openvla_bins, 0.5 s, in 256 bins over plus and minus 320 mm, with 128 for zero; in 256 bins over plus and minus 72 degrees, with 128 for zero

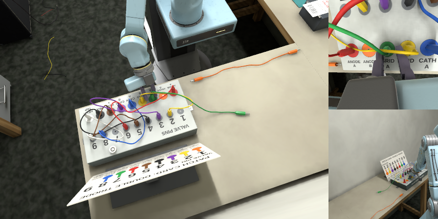R -40 -57 800, 29 78 55, -91 41 -11, 24. Camera 780, -7 -42 -91

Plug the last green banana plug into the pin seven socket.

123 107 109 125 137 136 83
